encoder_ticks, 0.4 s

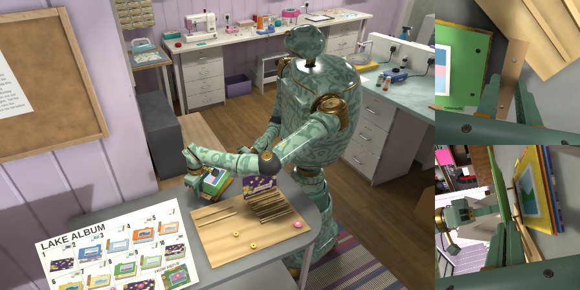R joints 12 3 -58 102 -37 -43 -29, 439 108 68, 86 47 -18, -12 -15 -98, 1. L joints 79 29 -77 65 107 -105 27, 590 225 69, 0 0 -100, 65 76 0, 21. Torso joints 341. Base. Camera 566 1094 936, -7 -81 -59, -99 13 -7
2187,2086,1392,3207,1630,1555,1721,1,2943,2373,1172,2784,3268,852,2359,21,341,0,0,2048

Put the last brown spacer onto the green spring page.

2183,2085,1394,3191,1605,1572,1736,0,2943,2373,1172,2784,3268,852,2359,0,341,0,0,2048
